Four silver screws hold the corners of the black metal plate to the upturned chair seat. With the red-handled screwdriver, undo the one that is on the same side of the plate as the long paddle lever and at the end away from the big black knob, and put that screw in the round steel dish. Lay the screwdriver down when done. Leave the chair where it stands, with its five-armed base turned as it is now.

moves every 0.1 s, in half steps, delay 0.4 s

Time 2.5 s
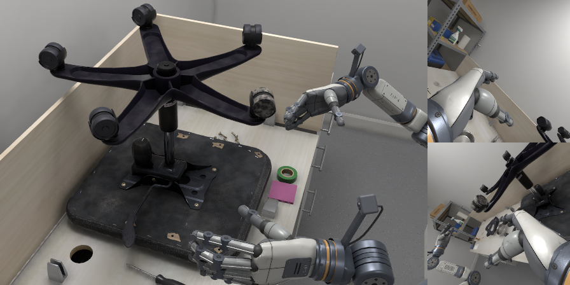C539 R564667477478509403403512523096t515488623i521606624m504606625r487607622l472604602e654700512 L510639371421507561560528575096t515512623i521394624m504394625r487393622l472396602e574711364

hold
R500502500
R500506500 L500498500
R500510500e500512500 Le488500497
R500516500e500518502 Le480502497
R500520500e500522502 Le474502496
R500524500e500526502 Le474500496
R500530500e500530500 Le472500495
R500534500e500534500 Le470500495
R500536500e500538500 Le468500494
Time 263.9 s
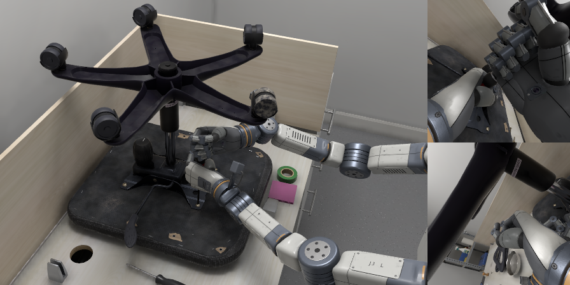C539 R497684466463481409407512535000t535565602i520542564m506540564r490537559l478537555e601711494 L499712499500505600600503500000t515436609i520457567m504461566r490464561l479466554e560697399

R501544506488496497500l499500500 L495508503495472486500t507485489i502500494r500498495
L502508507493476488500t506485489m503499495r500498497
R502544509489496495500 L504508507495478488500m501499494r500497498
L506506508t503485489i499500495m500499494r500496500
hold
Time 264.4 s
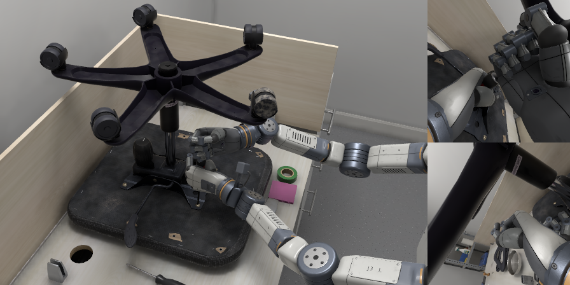C539 R497683465463480409407514535000t535565602i520542564m506540564r490538559l478537555e601711494 L496711497482501598598498518000t519437610i522457566m506461566r490466559l479465556e561699399

hold
R506544508489482493500 L499504504502466484500
R513544507489464495500 L489504502506446477500
R517544506487458495500l499500499 L487506501509438471500
R514542503487470495500 L496506501509452471500t500484489i499501496m498497499r499496501
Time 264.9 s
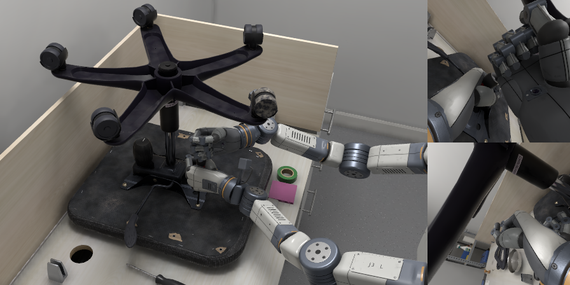C539 R497683465465480408406513533000t535565602i520542564m506540564r490538559l478537555e601711494 L495712497477503597597499523000t518437610i522457566m507461565r491466560l479465557e562699400

L505508503507470471500t498483488i498500495m497496500r499496500
R501542504 L509508506507478471500m497495501r499497498
Lt500483487i498499495r499498497
Lt500483487m500497498r499499495
L510508509506484475500m503498497r500499493l500500495
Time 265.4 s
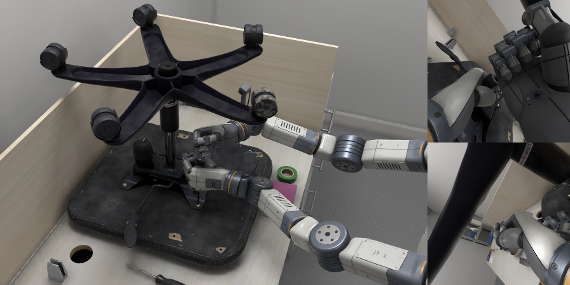C539 R501684465490481402401512508000t535565602i520542564m506540564r490538559l477537554e595703492 L490711496453500588588497547000t517438610i521458567m506462565r491465562l479466557e568698411

R495542503488502491500l500500501 L508508508503486480500
R493542502488504491500 L504506507500490490500
R491542502488506491500 L502504507497500495500t505485489i502500495m501500497r500497497
R490542500488504491500 L501504506497510497500t505485489m502500495
R488542497487504493500 L501504504497518495500t507485489i502500494m502500494
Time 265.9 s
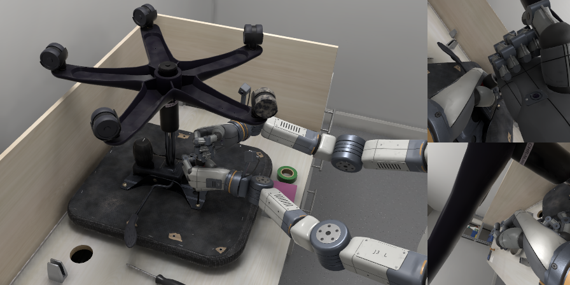C539 R502684465489480403401512508000t535565602i520542564m506540564r490538559l477537554e594703492 L490711496452501588588497548000t515437610i519458566m505460566r490465561l479466558e569697412

R489542495487504493500 L503504505498524493500t507485489i502500494r500498497e471494460
R488542497487504493500 L507502506498530491500t507485489m501499493r500498496l501499496
R488542497487504493500 L509500504500534492500i501500494r500499494l501500496
R490542498l500499500 L511500505499536494500
R492542500487504493500 L513500507497536495500
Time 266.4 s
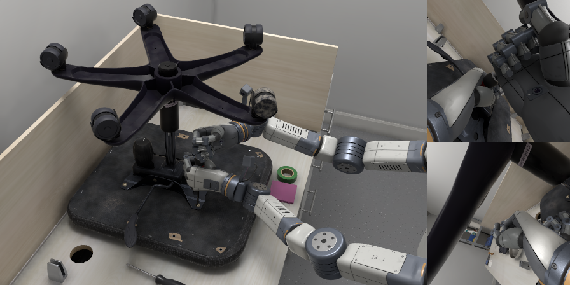C539 R500684464484481403402512514000t535565602i520542564m506540564r490538559l478537555e595705492 L492711497465500594594501535000t518437610i521457566m506460565r490464562l479467557e566699407

R492542500487504493500 L513500507497532495500t499484488i497504497m498501498r499499494l501500497e489484487
R492544500487502493500 L511502507495528495500i497505498m497502498r499500493l501500497
R491544502487502495500 L508502508495526495500t501485488i497505498m497504497r498499494
Rl500500499 L505504512493518494500t502485489i497504499r499498496
R495544503489498495500 L502504511i498504498m500502494r499497498
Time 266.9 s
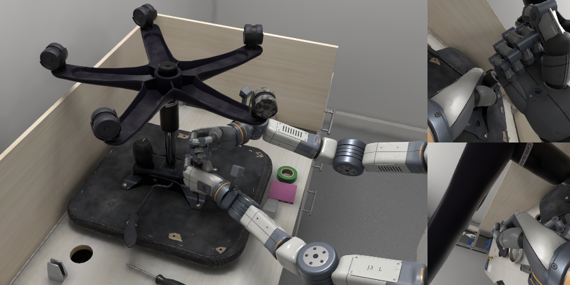C539 R498683463479481404403513519000t535565602i520542564m506540564r490538559l478537555e596706491 L497711497497499600600499503000t519436609i522455566m506458566r491465561l479467554e559698397

Rl500501499 Lt502485488m502501493r500496500
hold
Rl499501500
L502502507501502496500
Rl500500501 L500498508510498494500
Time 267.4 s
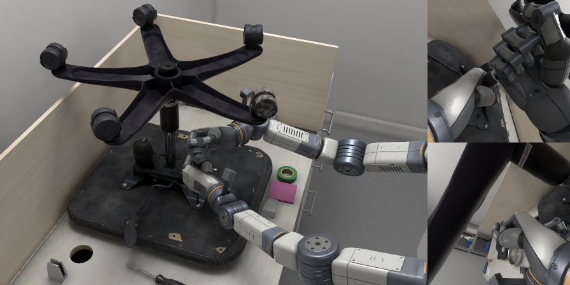C539 R497684463477482404403513521000t535565602i520542564m506540564r490537559l478537554e596706491 L499711497510500600600499490000t516436609i520456567m504460567r490465559l479467553e559694398

L498494510516494494500
L498494510517492496500
L498492510519490497500
L497492512519486497500t504485488i502502495m501499496r500496501
L499494512517488498500t505485489i502501495m502499495r501495503
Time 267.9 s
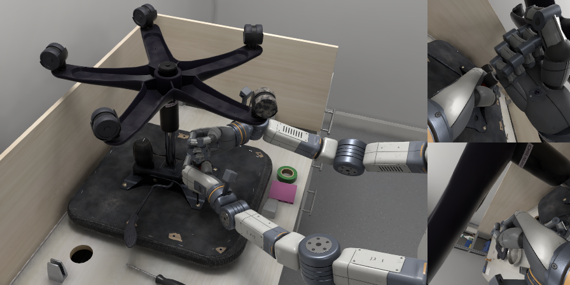C539 R497684463478482404403512520000t535565602i520542564m506540564r490538559l478538554e595706491 L498710497506495600600499494000t517436609i520456567m505460567r490465559l479467553e559695399

L509494515516496500500i502500495m502499494
Li502500494m502500493
Li501500495
Lt502486488r499495503
R498500500l500499501
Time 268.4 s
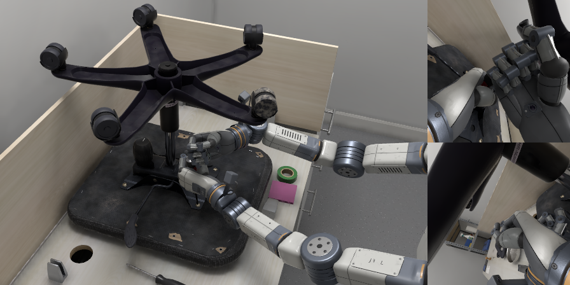C539 R497688463477480405403516520000t535565602i520542564m506540564r490537559l478538554e596708490 L493710496493490599600497506000t518436609i521456567m506460566r491465559l480468552e563698403

R498486500r500500499
R498470500 L520494519512498501500
R500462500 L519496517510498500500
R500474502l500500499 L518500513506500501500
R499490504l500501499 L518504511500504500500
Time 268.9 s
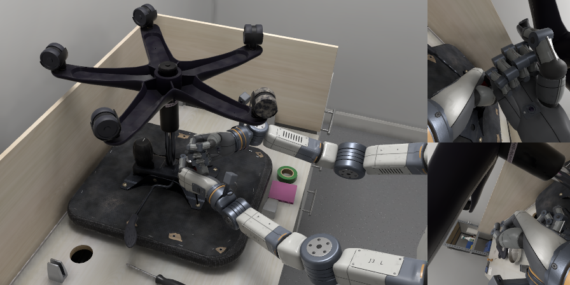C539 R497687463476478405404518520000t535565602i520542564m506540564r490537559l478537555e597708491 L494709496495489599600497505000t518435608i522455567m506460566r491465561l480468552e562698402

R497498503 L517506506496506501500
R494500501r500500501 L514508503491508502500i498503497m498500496r499498497
R494500501 L512508503492508500500t501486489m498499495r498499495
L506506499496506499500i497504498m497499494
Lt502485488m498500493r498498496
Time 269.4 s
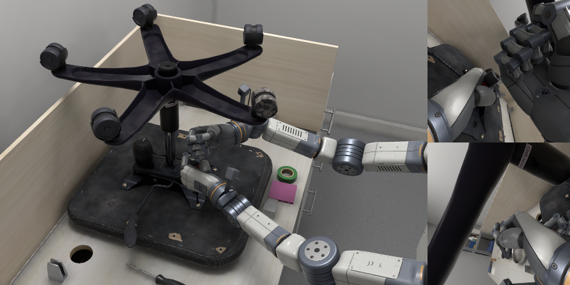C539 R496681464477477405403517519000t535565602i520542564m506540564r490537558l478537554e595706491 L495710498497495600600498503000t518435608i522455567m506460566r491464561l480467552e561698400

L500508498499500498500m499500493
L499508498m501500493r499497499
hold
hold
R500504502 L496508499499500498500
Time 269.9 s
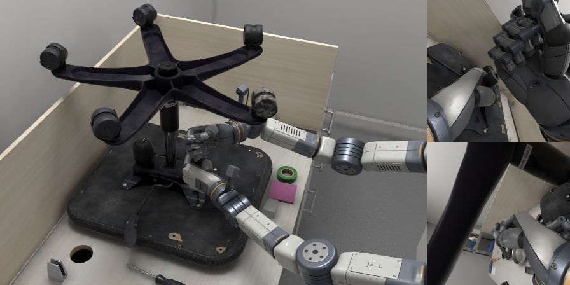C539 R495681464478476405403517519000t535565602i520542564m506540564r490537559l478538554e594705490 L498711498503500600600500497000t516435608i520456567m504460566r489465559l479467552e560697398

R500508502 L496508499500500498500
R498510501 L496508499502498500500
R498512500 L496508499502498500500
R500510500 L498506500500500500500
R500512500 L498506500500500500500t504485488i502502496m501500496r501496500
R498512501 Lm502499495r502496500
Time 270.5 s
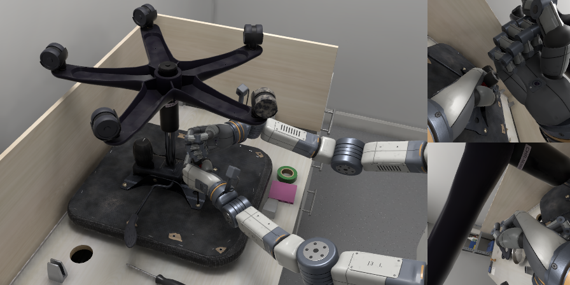C539 R495681464477477405403517519000t535565602i520542564m506540564r490537559l478538554e594705490 L498711498503499600600501497000t517435608i520456567m505460566r489465559l479467552e560697399

Li502501496m503499494r502495501
Lm502500493r501495501
Lt502485488r500495502
Lt491503503i500503501m501503502r500500507l501501505
Lt484525512m501500505r500500507l501500506
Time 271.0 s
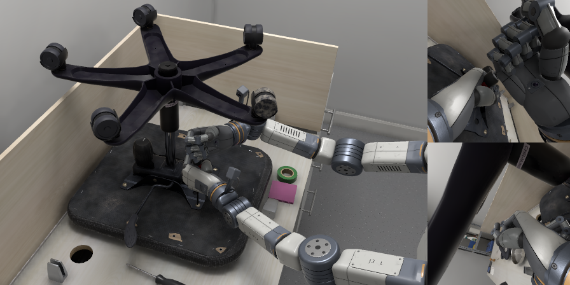C539 R495682464478477405403515519000t535565602i520542564m506540564r490537559l478538554e594704490 L497711498502499600600502498000t518435608i522456567m506460566r491465560l480467552e561697400

Lt486526512i500504500m500499507r499499508l501500506
Lt487528510i499504500m500499508r499499507l501499507
Lt497530506i499504500r499500506l501499507
Lt508520505i499503502m500503503r500502503l500499507
Lt510499502i499501504m500504501r500504501l499499507
Lt507483499i499499506m500504501l499498507
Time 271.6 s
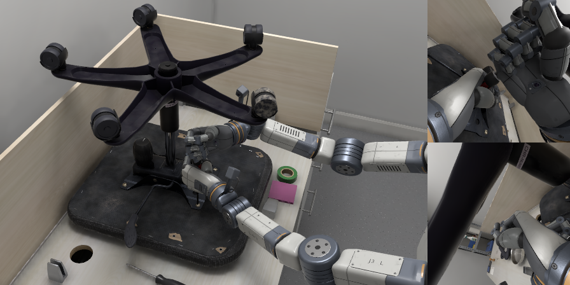C539 R495682464478478405403515519000t535565602i520542564m506540564r490537559l478538554e594705490 L497711498502499600600501498000t505457620i522459569m507460572r492464569l481468558e561697400

Lt503481497i500499506m500503502r501503501l500499505
Lt502488498i500502503m499502503r500502503l500499505
Lt503492498i500504500r500501503l500499505
Lt503493499i499504500l500498505
Li499503501m500502502l500498505
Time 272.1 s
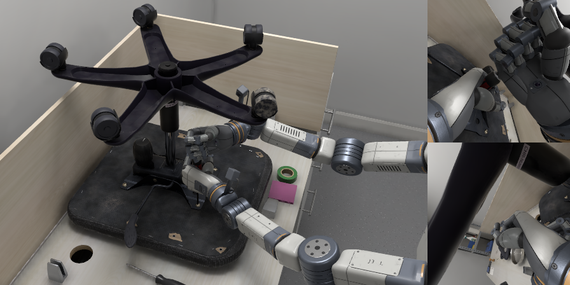C539 R495682464477478405403516519000t535565602i520542564m506540564r490537559l478538554e594705490 L497711498502498600600502498000t511471626i520462573m507464577r491468574l480467569e560697400

L500500502i499503501m500502502l500499504
L500494502499498498500t502494498i500503501l500500504
L500484500497500497500i500503501l500500503
L500480498497500497500t502493498l500500503
L500480498i500503502l500500503
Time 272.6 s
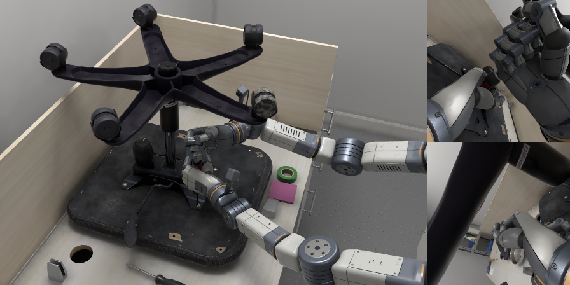C539 R495683464477478405403516519000t535565602i520542564m506540564r490537559l478538554e594705490 L497711498503498600600502497000t514462624i520464577m506464578r491469577l480465576e560697400

L500490500498500500500l500499504
L500496502l500499504
Li499502502l500499504
hold
Lt501511501i499500495m500500494r500501493l501501502
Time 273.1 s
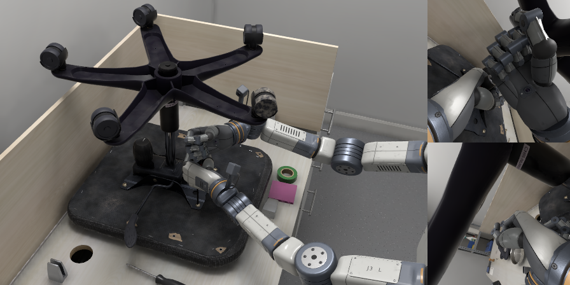C539 R495682464477478405403516519000t535565602i520542564m506540564r490537559l478538554e594705490 L498707497502500600600500498000t515463624i520466578m506465579r491469577l478465582e559697395

Lt500511500m500501492r500502492
Lt501491498i500500495r500502492l501501501
Lt503474492i500499496m500499495r500500494
Lt504471489i500498497m500498496
Lt505472485i500498497r500498496l501504493
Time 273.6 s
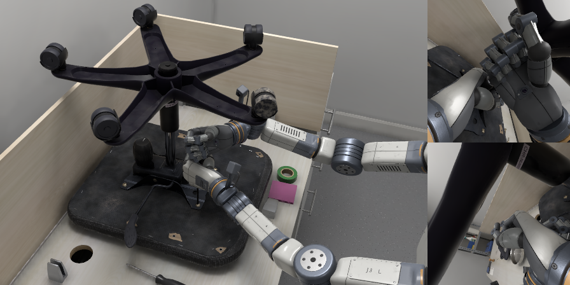C539 R495682464477478405403516520000t535565602i520542564m506540564r490537559l478538554e594705490 L498707497503500600600500497000t515465624i520466577m506465578r491469576l477464587e558697395

Lt506475483i500499496m500498496r500498497l501505493
Lt506477482i501499496m499499495r500498497
Lt506479482i500500495m499499494r500498497
Lt506480483i500500493m499500493r499498498
Lt506481484r499497498
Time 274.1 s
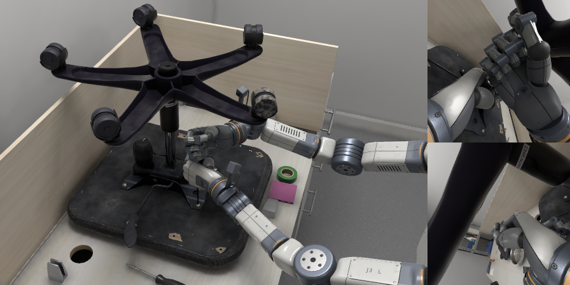C539 R495682464477478405403516520000t535565602i520542564m506540564r490537559l478538554e594705490 L498707497503500600600500497000t518445615i520462571m506463570r491469565l477467584e558697395

Lt506481485i499502494m500498495r499497498
Lm500497499r500497498
Lt505485489i500500494m501495501r500497498l502501495
Lt505483487i499500494m501495502l503503492
Lm501495502r500497498
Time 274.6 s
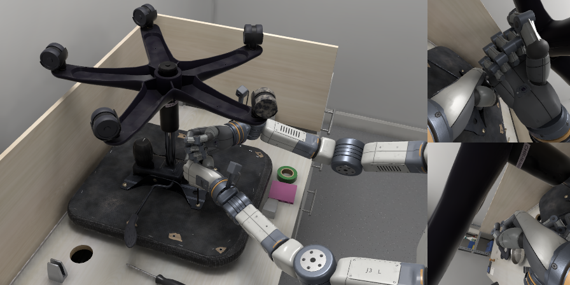C539 R495682464477478405403516519000t535565602i520542564m506540564r490537559l478538554e594705490 L498707497504501600600501496000t520436608i521458569m505464564r490466561l477469581e558697395

Lm501495502l502503496
Lm500494502l501502499
hold
hold
hold
Lt499483486m499500493r499497498
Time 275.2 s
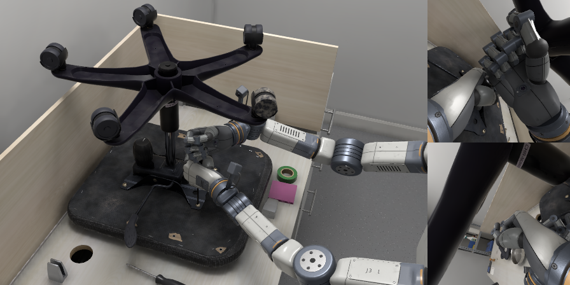C539 R495682464478477405403516519000t535565602i520542564m506540564r490537559l478538554e594705490 L499707497504500600600502496000t519435608i521456569m506463566r491465561l479471576e558697394

hold
Lm498500493
Lm499500493
Lr500497499
Lt502483486i500502496m501500493l503499497
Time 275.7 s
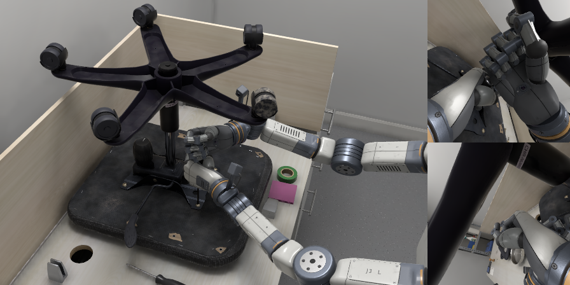C539 R495682464477478405403516519000t535565602i520542564m506540564r490537559l478538554e594705490 L499707497504500600600502496000t517434607i521455569m505459569r490465560l479471577e558698394

Li501502496r500496500l504501493
Lm502500493
Lm502500493l502502496
Lr500496501
Ll500501499
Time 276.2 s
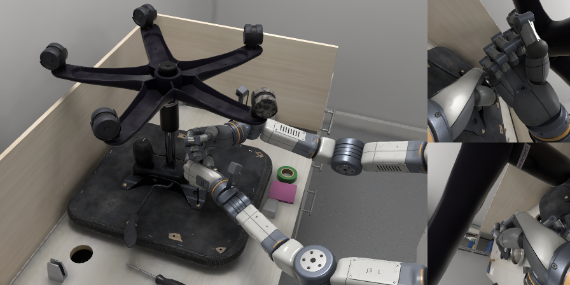C539 R495682464478478405403516519000t535565602i520542564m506540564r490537559l478538554e594705490 L499707497503500600600502497000t516434607i521455569m505459568r490465560l479471576e558697395

Lm500500493
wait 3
R502518500
R502524500
R502532500
R501538502
R501542504
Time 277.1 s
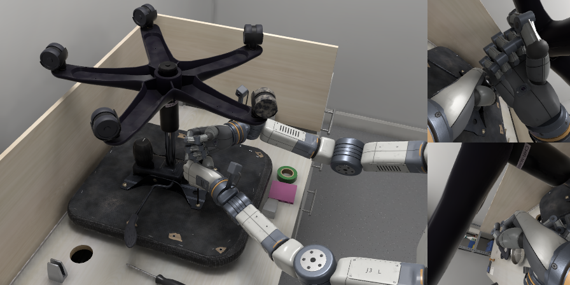C539 R495682464478478405403515519000t535565602i520542564m506540564r490537559l478538554e594704490 L498707497503500600600502497000t517434607i522455569m506459568r491465561l480471573e558697395

R499546506
hold
R498546510 Lm499501494r499498497
Lm499500493
Rl500500501 Lt500483486m499500493r499498496
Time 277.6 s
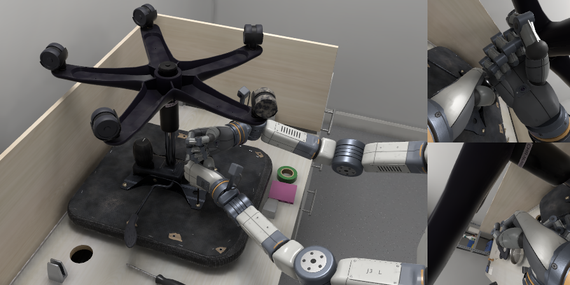C539 R496683463478479405403514519000t535565602i520542564m506540564r490537559l478538554e594705490 L499707497504499600600503496000t517434607i522455569m506459568r491465561l480471573e558698394

R498544508 Lt499483485
R498536508 Lm500500493r500497498
R498528510l499500500 Li501502496m501500493r500497499
R500526510
hold
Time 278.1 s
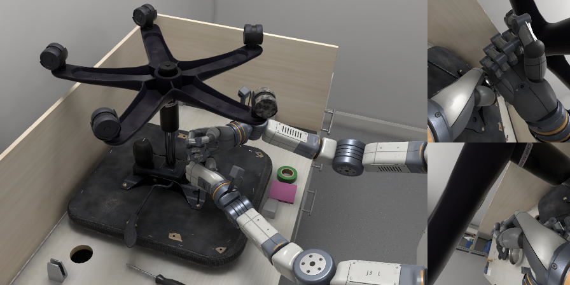C539 R496683463476481405403515521000t535565602i520542564m506540564r490537559l479538555e595706491 L501707496507498600600504493000t517434607i522455569m505459568r490465560l480471573e558698393

hold
hold
L477506511495486488500
L479510511497484489500
L479514509496482491500
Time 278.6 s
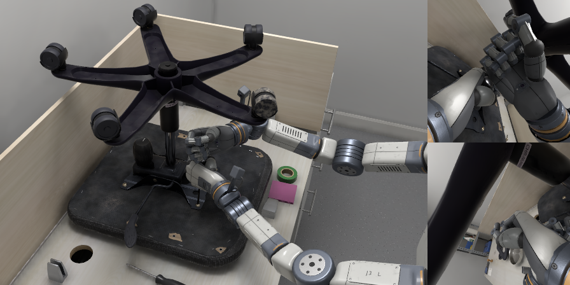C539 R496683463476480405403516521000t535565602i520542564m506540564r490537559l478538555e595706491 L501707496506498600600505494000t516434607i522455569m505459568r490465560l480471574e558698393

L475518508496478491500
L475520508497476489500t502484486m500500494r500496500
L476522504497476489500m501500493r500495501
L483520502498484491500r500495503
Rl501499500 L490520500r500495503
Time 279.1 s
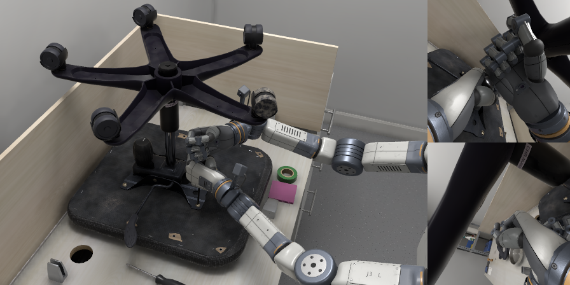C539 R496683464478480405403514520000t535565602i520542564m506540564r490537559l478538555e594705490 L499707497496499600600504504000t516434607i522455569m505459567r490466559l480471573e560700395

Li501502496
L494518499t500484486l501501497
L494518499503496495500
L496516499504492493500
L496516499505488489500
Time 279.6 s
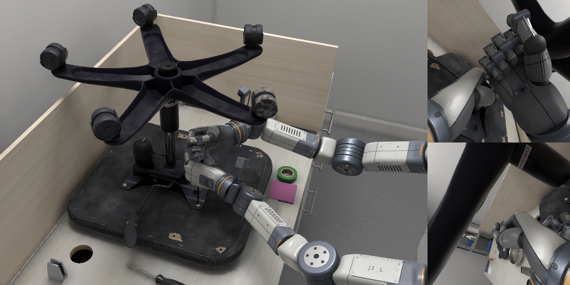C539 R496683464479480404403513519000t535565602i520542564m506540564r490537559l478537555e594705490 L496707498486502599599502513000t518433607i522454568m506460567r491467559l481471573e561699398

Rl500501499 L498516500503486488500t502485487m500500497r499496500
L500518500503484486500m499500494r498496502
L501518502503486488500m499500493r498495503
Lt501484487r498495503
Lt500484486
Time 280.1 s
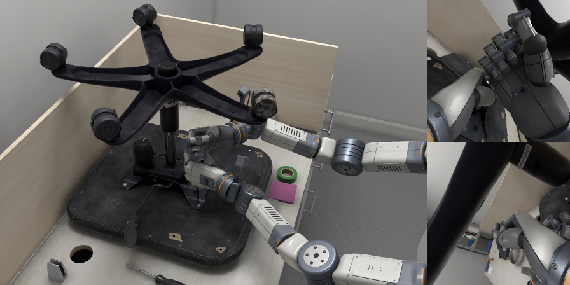C539 R496683464479480404403514519000t535565602i520542564m506540564r490537559l479537555e594705490 L495708497482502598598500518000t517433607i523454568m506460567r491467560l481471572e560698398

Lr499495503
Rl500500501 Lt500484486m501500493r500495503
Rl500499501 L505522503502490484500
L509524504503490480500
L511524507503490478500
L515526508506488477500t502485487m500500498r500498497
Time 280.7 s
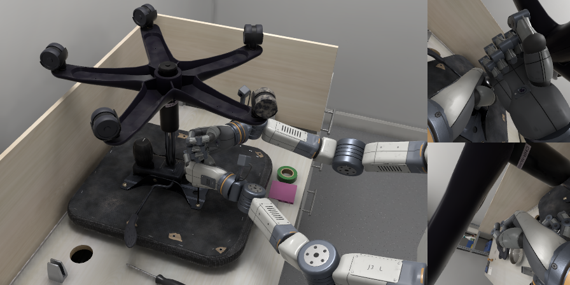C539 R496683464477480405403515520000t535565602i520542564m506540564r490537559l478538554e595705490 L495708497479502598598500521000t517433606i523455568m505460566r490468561l481470573e561698399

Lm500499496r500500493
R497526503 L516526510505490479500t501484486m500499494
Rl499500500 Lt500484486r500499494
hold
L514524510505490479500t499484486m500500493
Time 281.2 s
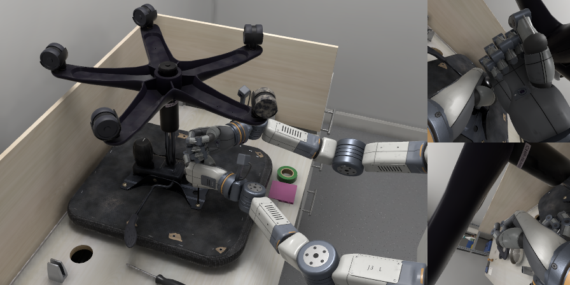C539 R496683464477480405403515520000t535565602i520542564m506540564r490537559l479537555e595706491 L495708497478503597597497522000t517433606i523455568m505460567r490465565l481469574e560698398

L508520508506492485500i501502496
L503516505506494493500
L499512504505498497500
L497508503505504497500t502485487m500499498
Rl500501499 L500506502503512497500t501485487m500498496
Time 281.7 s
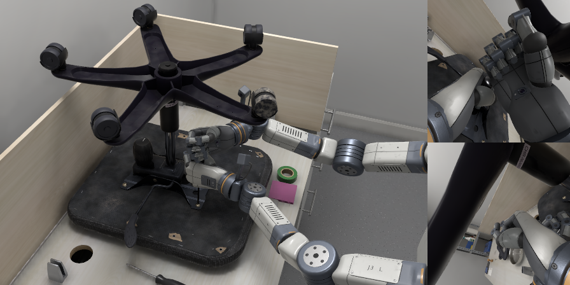C539 R496683464476480405403516521000t535565602i520542564m506540564r490537559l478537555e595706491 L495708497479503598598498521000t517433606i523454568m505460566r491466564l481469573e560698398

L503504503503518495500m501499495l502501497e490492489
L506502501503520495500t500484486m501499493
L508502502501520494500t499484486l503500497
L504502501501514496500l503500497
Rl500499500 L501502502
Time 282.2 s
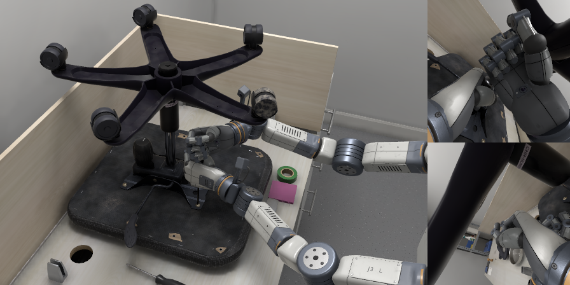C539 R496683464478480405403514520000t535565602i520542564m506540564r490537559l478538554e594705490 L496707498489501599599502511000t517433606i523454568m505460566r491466564l481472571e560698397

hold
Rl501499501
hold
R498516501
R498510501
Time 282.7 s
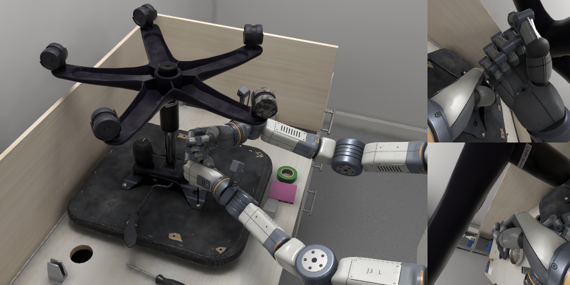C539 R496683464478480405403514519000t535565602i520542564m506540564r490537559l478538554e594705490 L497707498498501600600502502000t517433606i524453568m506459566r491466564l482471569e559699396

R500508502
R500510500
hold
R498510500
Lt499501502i500502503m500501505r500501506l501498506
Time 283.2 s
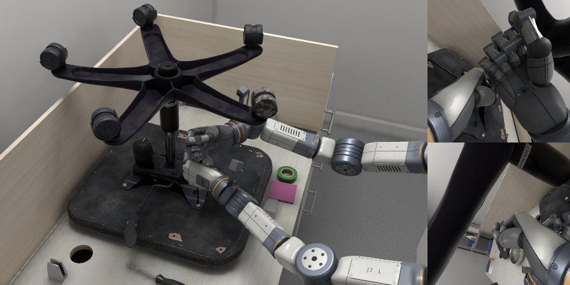C539 R496683464479479405403515519000t535565602i520542564m506540564r490537559l479537555e594705490 L497707498497501600600501503000t517433606i524453568m506459566r491466564l482472568e560698397

Lt500505506i499503501m500500507r500499507l500497507
Lt500505505i498504500r500499507l500497507
Lt500501501i498505499m501499508r500500506l499496507
Lt500496497i498505499m500501504r500502503l499496507
Lt500494496i499505499m500503502r500502502l499496507
Lt500491494i500504500m500504500r500503502l499497506
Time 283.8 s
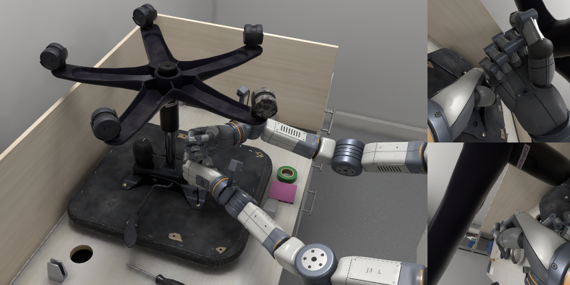C539 R496682464478478405403515519000t535565602i520542564m506540564r490537559l479537555e594705490 L497707498498501600600501502000t518436609i523455569m505460569r491466568l482470573e559698396

Lt501494497i501501504m500504501l502502501
Lt502489493m500503502r500502503l503504499
Lt503487491r500501503l503504499
Lt502484490m500502503l503504499
L501502502500500498500t502483488m500502502l503502500
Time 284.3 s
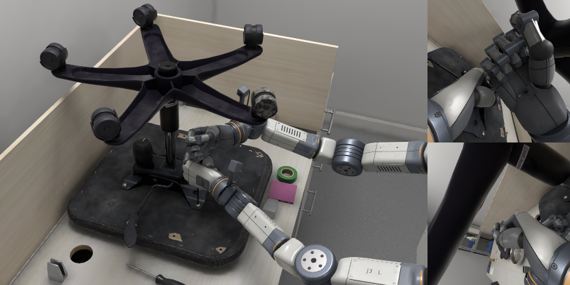C539 R496682464477478405403516519000t535565602i520542564m506540564r490537559l479537555e595705490 L497707498499501600600500501000t516440612i521460570m506462576r491468575l479465585e559698396

Lt502482487l502501502
Rl499500500
hold
L497508505
Re500510502 L497514505e500502510
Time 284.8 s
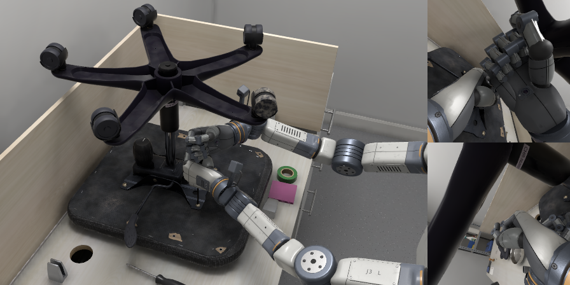C539 R496682464477478405403516519000t535565602i520542564m506540564r490537559l479537555e595705490 L497707497499501600600500501000t518438611i522458571m506464578r491470578l481469585e559699395

Re499514504 L495522505e500508508
L495524505e502510509
hold
Lt500497498l498495504
Lt500495496i500502502
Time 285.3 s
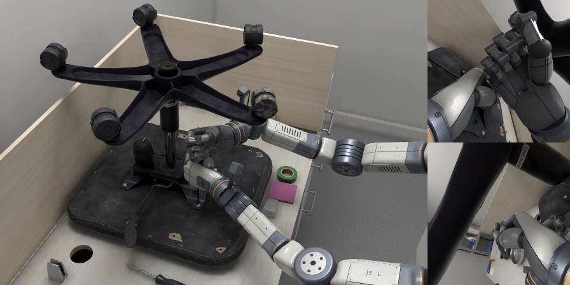C539 R496683464477478405403516520000t535565602i520542564m506540564r490537559l478537555e595706491 L498707497500500600600502500000t518437610i522458571m505464578r491470578l481469588e559699395

Lt499495496l498495504
Lt498493495i500502503l498495503
Lt499491494i498500494m500501492r500502491l501503495
Lt500489493l502506493
Lt501487492i498500494r500502492
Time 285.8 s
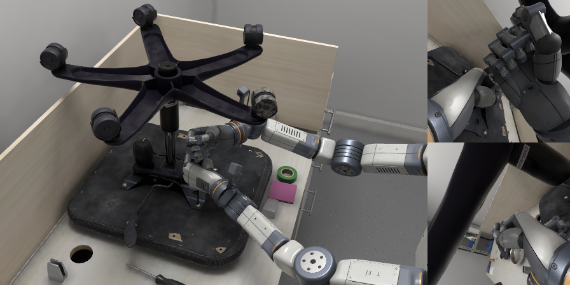C539 R496683464478478405403515519000t535565602i520542564m506540564r490537559l478537555e594706491 L497710498499501600600500501000t518439611i522458571m505465578r491470578l480466590e559700396

Lt501486490i499500494m500501493r500499495
Lt502485490i499500494m500501493r500498496
Lt502484489m500501493
Lt503484489i499500494m501500493r500498497
Lt504484489r500498497
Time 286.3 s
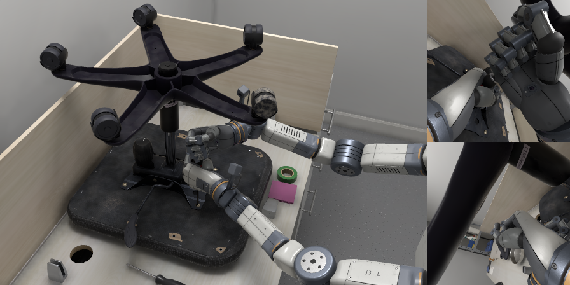C539 R496683464478478405403515519000t535565602i520542564m506540564r490537559l478537555e594706491 L497710498499501600600500501000t517438611i521457569m505464575r491471570l480469586e559700396

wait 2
Lt500497498i501502495m500499494r499497498l502502495
Li502501495m500499495l502503494
Lt500498498r499497498
Li501500494m500499494r500497498
Lt500496497m500500493
